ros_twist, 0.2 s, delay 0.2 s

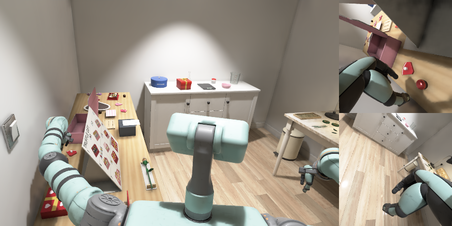R 333 -441 1022, 0 0 -100, 95 -30 0, 16, tips 13 20 104, 13 59 105, 5 37 62. L 656 612 905, -4 29 -95, -100 6 6, 24, tips 13 -14 105, 13 -64 105, 5 -37 62. Base. Camera -287 91 1565, 91 -2 -41, 1 -100 7

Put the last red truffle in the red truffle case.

right_twist: {linear: {x: 0.000, y: 0.000, z: 0.000}, angular: {x: 0.00, y: 0.00, z: 0.00}}
right_gripper: {position: 0.016}
right_thumb: {thumb_x: 0.000, thumb_y: 0.000, thumb_z: 0.000}
right_index: {index_x: 0.000, index_y: 0.000, index_z: 0.000}
right_middle: {middle_x: 0.000, middle_y: 0.000, middle_z: 0.000}
left_twist: {linear: {x: 0.014, y: 0.011, z: -0.080}, angular: {x: 0.08, y: -0.12, z: -0.03}}
left_gripper: {position: 0.024}
left_thumb: {thumb_x: 0.000, thumb_y: 0.000, thumb_z: 0.000}
left_index: {index_x: 0.000, index_y: 0.000, index_z: 0.000}
left_middle: {middle_x: 0.000, middle_y: 0.000, middle_z: 0.000}
cmd_vel: {linear: {x: 0.000, y: 0.000}, angular: {z: 0.00}}
